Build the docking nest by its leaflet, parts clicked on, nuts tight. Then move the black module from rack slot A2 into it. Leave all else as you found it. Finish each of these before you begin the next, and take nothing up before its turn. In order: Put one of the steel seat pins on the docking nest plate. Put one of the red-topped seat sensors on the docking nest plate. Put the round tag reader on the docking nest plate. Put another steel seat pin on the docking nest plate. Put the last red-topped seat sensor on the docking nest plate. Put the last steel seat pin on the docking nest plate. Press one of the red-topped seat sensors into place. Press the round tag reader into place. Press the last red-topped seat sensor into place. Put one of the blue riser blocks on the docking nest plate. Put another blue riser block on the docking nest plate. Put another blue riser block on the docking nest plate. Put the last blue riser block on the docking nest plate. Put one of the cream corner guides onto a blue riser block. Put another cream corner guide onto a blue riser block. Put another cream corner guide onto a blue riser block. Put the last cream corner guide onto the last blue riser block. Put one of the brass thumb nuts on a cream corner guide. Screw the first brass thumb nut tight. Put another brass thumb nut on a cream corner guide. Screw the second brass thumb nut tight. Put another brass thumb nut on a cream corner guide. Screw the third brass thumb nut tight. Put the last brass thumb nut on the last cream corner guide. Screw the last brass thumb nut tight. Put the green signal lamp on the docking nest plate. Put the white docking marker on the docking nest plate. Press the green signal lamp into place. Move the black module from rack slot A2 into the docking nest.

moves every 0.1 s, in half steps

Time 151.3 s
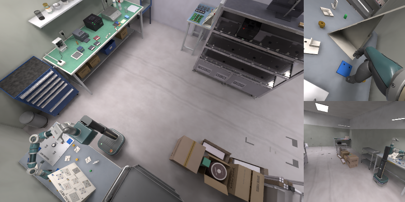C566 R223917203500600500591500458076t515501624i524592625m506592625r490540566l479539560e199849289

R500546503
R500560503e508528485
R500556503
R501546501
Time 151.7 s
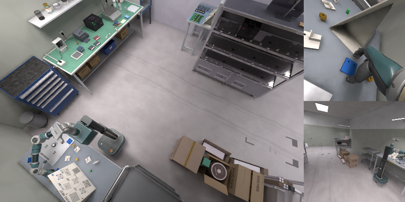C566 R222928204500600500591500458076t515501624i524592625m506592625r490540566l479539560e200853287

R503534503
R503516500
hold
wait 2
Rt500505500i500494500m500495500
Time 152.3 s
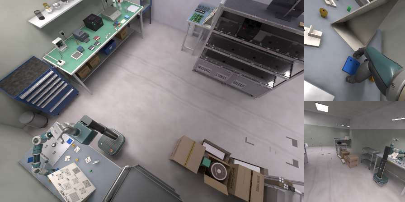C566 R222932204500600500591500458076t515501624i524592625m507592625r490540566l479539560e201856287

hold
Rt500505500i500495500m500495500
Rt500504500i500495500m500495500
Rt500504500i500495500m500495500
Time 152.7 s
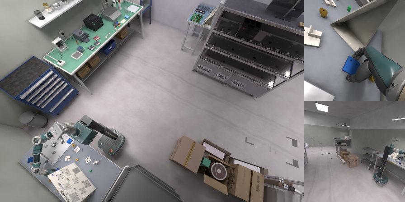C566 R222932204500600500591500458066t515506624i524586625m506587625r490540566l479539560e201856287

Rt500504500i500495500m500495500
Rt500504500i500495500m500495500
Rt500504500i500495500m500495500
Rt500499500i499500500m500495500
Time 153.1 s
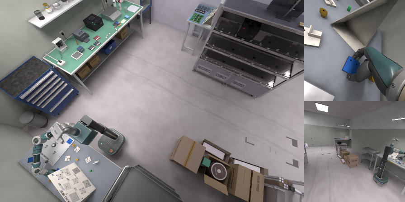C566 R222931204500600500591500458056t515510624i524580625m506580625r490540566l479539560e201856287

Rt500503500i500499500m500499500l500500499
Rt500509500i500496500m500498500r500501498l500500498
Rt501516499i500493500m500495499r500500497l500500497
Rt501516498i499493499r500500497l501500497
Rt501516498i499492499m500492498r500500497
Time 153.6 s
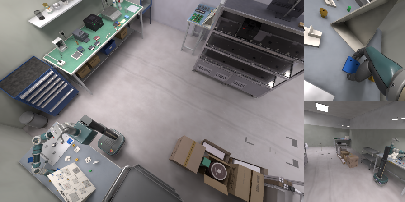C566 R222931204500600500591500458054t515512625i524580626m507580625r490540563l479539557e201856287

Ri499491499r500500497l501501497
Rr500500497
Rr500500497l500500498
R503494503r500500497l500500498
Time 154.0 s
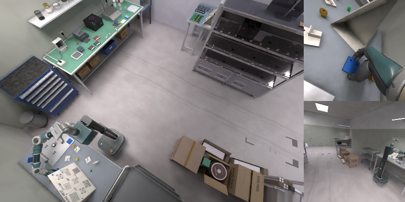C566 R222932204500600500591500458053t515512624i524580625m507580625r490540560l479540554e201856287

R501472501
R501446501
R503428500500508500500r500501498l500501499e489462515
R502428504500520500500e486458522
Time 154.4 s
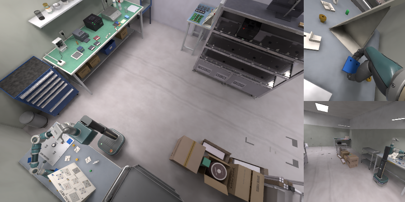C566 R222923204500600500590500456053t515512624i524580625m507580625r491540558l479540552e199852289

R497440506500538500500e482456538
R493456510500552500500r499501499l500501499
R488466519500560500500
R482466526500562500500
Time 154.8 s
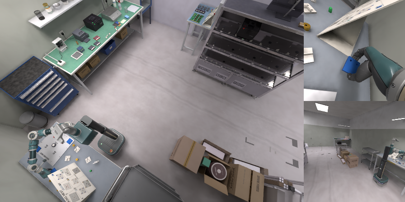C566 R221913206500600500571500430053t515512624i524580625m507580625r490541556l478541551e196843298

R474474538500562500500r500502499
R467482546500562500500
R460492553500562500500e493464574
R458494556500562500500e496470567
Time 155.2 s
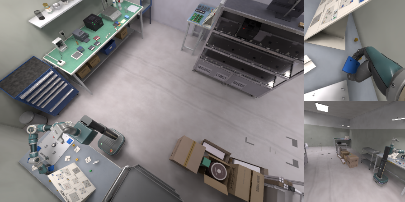C566 R214910214500600499535499406053t515512624i524580625m507580625r490543556l478541551e193835313

R456498558500560500500e497494575
R458500556500562500500e498512574
R460506553501562501500
R464510546501562501500
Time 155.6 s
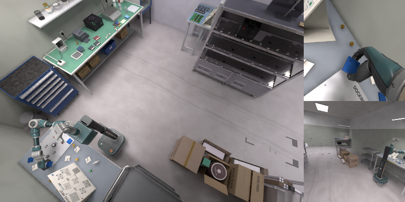C566 R206910225500600499498499400053t515512624i524580625m507580625r490543556l478541551e193836327

R472520537500558500500
R480524528500554500500
R491530516500544500500
R497530506500534500500
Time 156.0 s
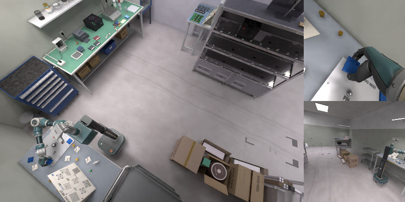C566 R200915232500600499457499410053t515512624i524580625m507580625r490543556l478541551e193839331

R503522500500520500500
hold
hold
hold
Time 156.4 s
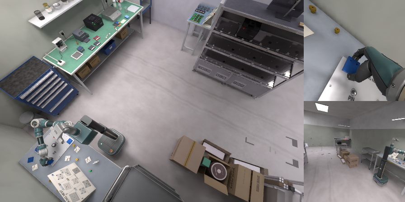C566 R200918232500600499449499414053t515512624i524580625m507580625r490543556l478541551e193840329

hold
hold
R504500501
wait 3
R501504501497500500500
R500510503496498499500
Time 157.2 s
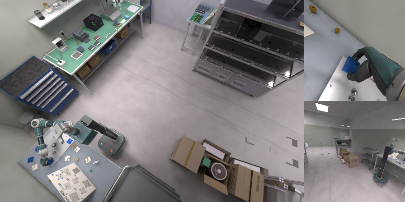C566 R200918232500600499449499414053t515512624i524580625m507580625r490543556l478541551e193841329

R500512503
R501512501
R503516500
R504520501e501502490
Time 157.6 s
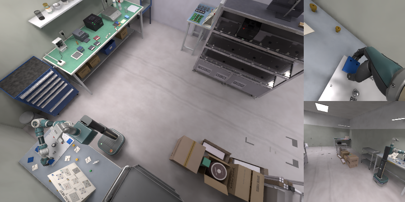C566 R199921232501600497450498413053t515512624i524580625m507580625r490543556l478541551e193842329

R504524501
R504522501
R503524503
R503522503
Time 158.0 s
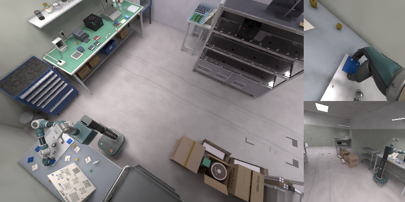C566 R199927232501600497450498413053t515512624i524580625m507580625r490543556l478541551e193843327

R503514503
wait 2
R504502501t501511499i499493499m499494499
Rt500504500i500498500m500498500
Rt500499500i500501500m500501500
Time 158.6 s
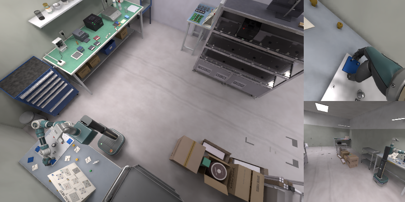C566 R199928232501600497450498413054t515512624i524580625m506580625r490543556l478541551e193844327

R501500501i500501500
Rt500498500i500502500m500502500
Rt500497500i500502500m500502500
Rt500494500i500506500m500506500r500499501l500499501
Rt500488500i500510500m500510500r500499502l501498503
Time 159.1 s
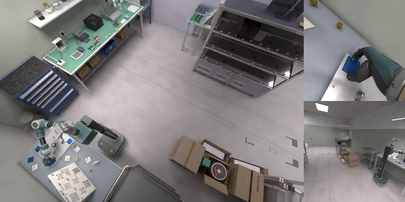C566 R199928232501600498450498413059t515510624i524583626m507583625r490543556l478541551e193844327

Rt500488500i500508500r500498506l501498505
Rt500490499r500499504
Rr500497504
Rt500499500r500498503l500500502
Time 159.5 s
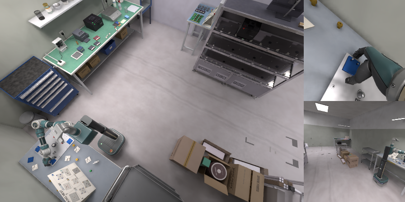C566 R199928232501600498450498413081t515496624i524592626m507592625r490541561l479539556e193844327

R503494500t500504501r500499503
R503470500t500505501r500500502l500500502
R500442500499502501500r500500502l500500502
R489420501500512500500r500500502
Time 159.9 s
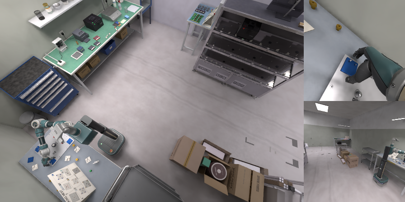C566 R199923232500600497450498414077t515500625i524592626m507593625r490539564l478539558e193842329

R470416503500522500500r500501501e504472517
R432434501501532499500r500501501
R395462503503536500500
R371486505503536500500
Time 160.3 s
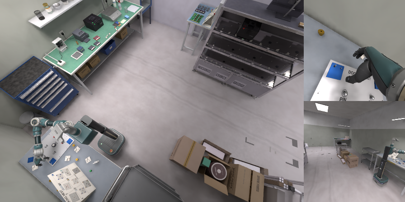C566 R186910232501600498434499425077t515501625i524592626m507593625r490540566l478539559e193838331

R366496506501534501500
R367498504501534501500e499494477
R370496504501534501500e497496462
R370496504500536503500e498498458
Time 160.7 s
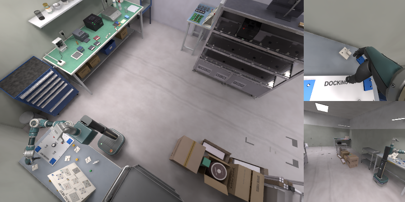C566 R159910234501600499418500443077t515501625i524592626m507593625r490540566l478539559e193838327

R371500505501536501500e499502448
R377504505501534501500e499510438
R393512503500530503500e501514431
R425528503502526504500
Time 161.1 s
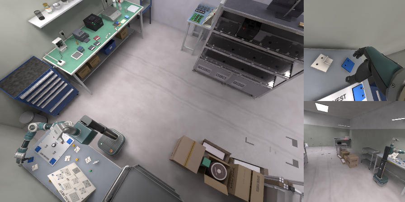C566 R134911235501600499407501464077t515501625i524592626m507593625r490540566l478539559e193839316

R460540502502522504500
R489530501
hold
R504498501
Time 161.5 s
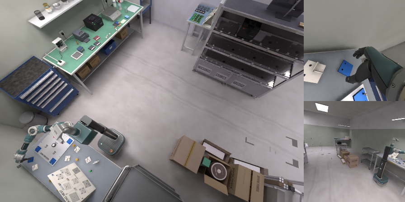C566 R128917235500600500404500473077t515501625i524592626m507593625r490540566l478539559e193841310

hold
hold
R501524501500502500500
R500546503
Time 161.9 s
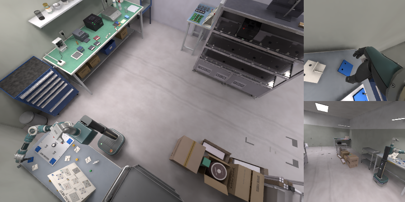C566 R128918235500600500404500474077t515501625i524592626m507593625r490540566l478539559e193842309

R499560504
R500556503
R502546504
R503532503
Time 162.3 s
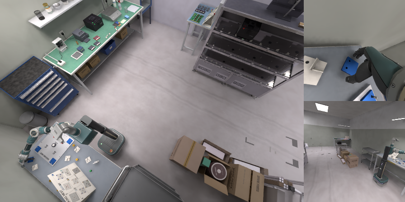C566 R127930236500600500403500474077t515501625i524592626m507593625r490540566l478539559e194848306

R504516501
hold
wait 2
Rt500503500i500499500m500497500
Rt500509500i500496500m500495500r500500498l501500498
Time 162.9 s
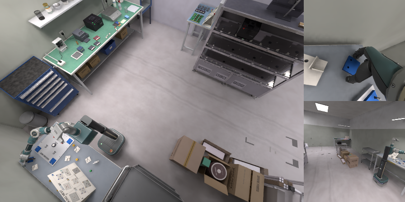C566 R127932235499600500403499474076t515501625i524592626m507592625r490540566l478539559e194849305

Rt500515501i499493501m500492500r500500497
Rt500515500i499493500m500491500l501501497
Rt500514500i500493500m500493500r500500497
Rt501512499i500495499m500495499r500500497l500500498
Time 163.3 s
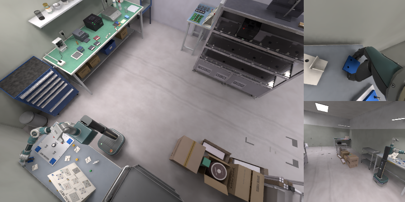C566 R127932236500600500403500474058t515511625i523584626m506584625r490540563l479540556e194849305

Rt501512498i500493499m500493499r500500497l500500498
Rt501513498i500493499m500492499r500500497l500500498
Rt501514498i500492499m500492499r500500497l500501498
Rt500515498l500501498
R504486501i500492500r500501498l500501498
R501460501m499492499l500501498e497480506
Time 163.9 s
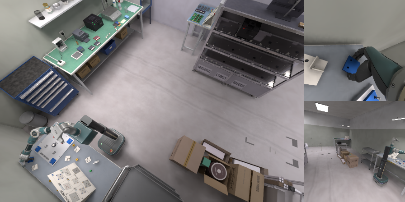C566 R127931236500600500403500474053t515513624i524581625m507581625r491540558l479541552e194849306

R501434501500496500500e495466512
R506422503500488500500t501515498r499501499
R507432504500472500500
R506452505500454500500
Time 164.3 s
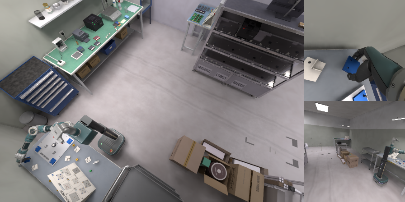C566 R127918236500600500406500465053t515513624i524581626m506581625r490541557l478542551e193842311

R509468508500442500500i499493499r500502499
R513472512500438500500
R522470517500438500500
R527472524500438500500
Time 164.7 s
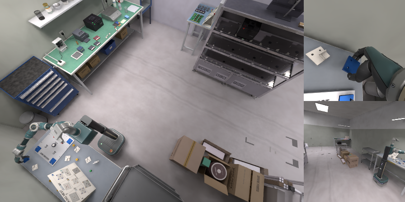C566 R129913238500600500428500430053t515513624i523581625m506581625r490543556l478542551e193843320

R534480531500438500500
R539488535500436500500
R543494539499436499500
R543496542499436499500
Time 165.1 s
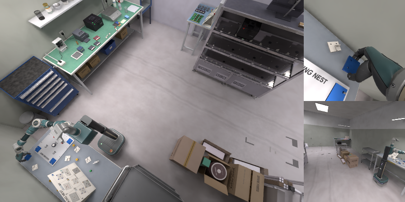C566 R136910244499600500465500406053t515513624i523581625m506581625r490543556l478542551e193845330

R548498543501436499500e503508524
R548498543501436499500e502504515
R548498543501438499500
R546500541501438499500
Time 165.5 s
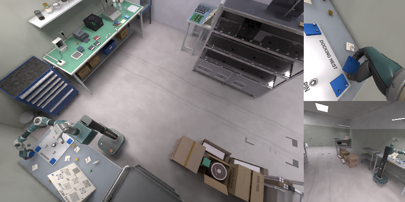C566 R144909251499600500502500400053t515513624i523581625m506581625r490543556l478542551e194846336

R548500543501436499500
R548500543501436499500
R548498543501436499500
R548500543501436499500
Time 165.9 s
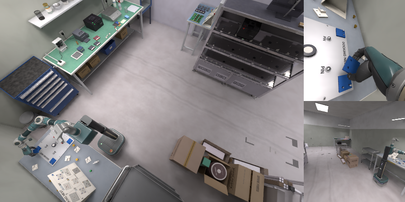C566 R153910261499600499550500413053t515513624i523581625m506581625r490543556l478542551e194847337

R543500542501440499500
R542500540501444499500e497498492
R539498535503450497500
R531498528503458500500
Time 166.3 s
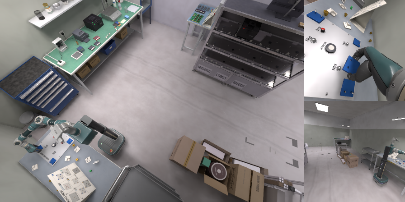C566 R161910268500600499579500439053t515513624i523581625m506581625r490543556l478542551e194847338

R521500519503472500500
R512498511
hold
hold
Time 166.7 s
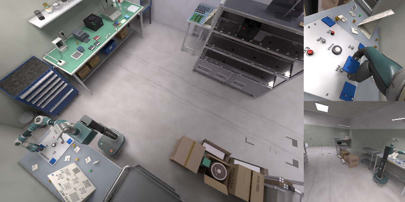C566 R164910271500600500586500449053t515513624i523581625m506581625r490543556l478542551e194847338

R503498500500500500500
hold
B499500500
B493498500
B482494500
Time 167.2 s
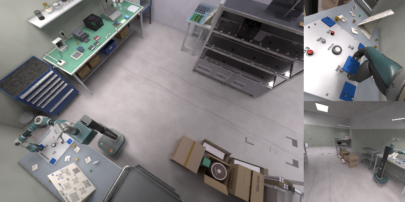C566 R164910271500600500586500449053t515513624i523581625m506581625r490543556l478542551e195847338

B468488501
B455484500
B445481500
B440479500
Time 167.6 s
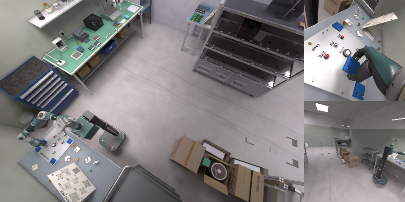C566 R167910288500600500586500449053t515513624i523581625m506581625r490543556l478542551e198847356

B438477501
B439478501
B442479501
B449482501
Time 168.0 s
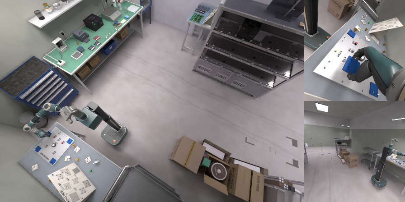C566 R171910311500600500586500450053t515513624i523581625m506581625r490543556l478542551e203847381

B459485501
B471490500
B485495500
hold
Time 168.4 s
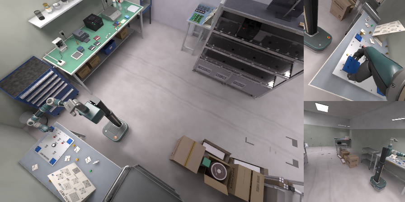C566 R175910327500600500586500450053t515513624i523581625m506581625r490543556l478542551e205847394

hold
hold
hold
hold
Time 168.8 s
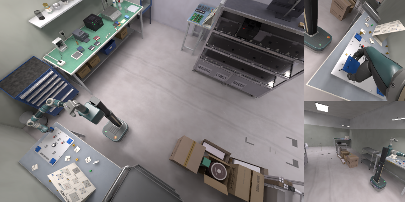C566 R175910326500600500586500450053t515513624i523581625m506581625r490543556l478542551e205847393

hold
hold
hold
R503500500
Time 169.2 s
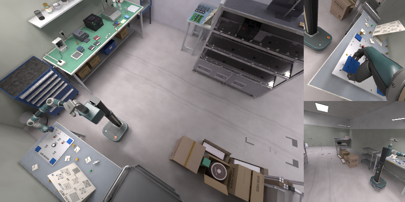C566 R175910327500600500586500450053t515513624i523581625m506581625r490543556l478542551e205847394

R503514500
R504530498
R506540500
R506538500
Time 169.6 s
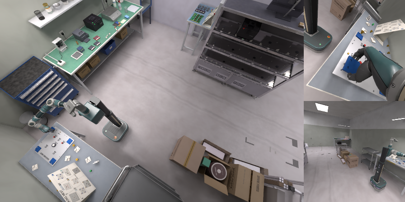C566 R175915326500600500586500450053t515513624i523581625m506581625r490543556l478542551e205848393

R504522501
R503506500
hold
hold
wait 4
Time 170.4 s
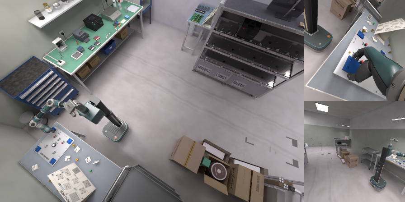C566 R175918326500600500586500450053t515513624i523581625m506581625r490543556l478542551e205849392

R503498503497498503500m501492498
R503500503496498504500
R503502505
R503504503
